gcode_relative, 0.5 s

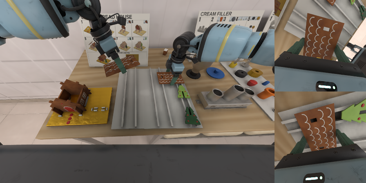R 593 -201 29, 1 0 -100, -100 -3 -1, 97. L 530 75 170, -5 -33 -94, -92 -35 17, 97. Base. Head 0 54. Camera 191 0 431, 59 0 -81, 0 -100 0

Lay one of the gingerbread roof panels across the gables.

T1 G91 G1 X0.0 Y0.0 Z0.0 A0.0 B0.0 C0.0 S87.4
T2 G91 G1 X-49.9 Y89.2 Z35.3 A-6.0 B8.4 C19.3 S87.3
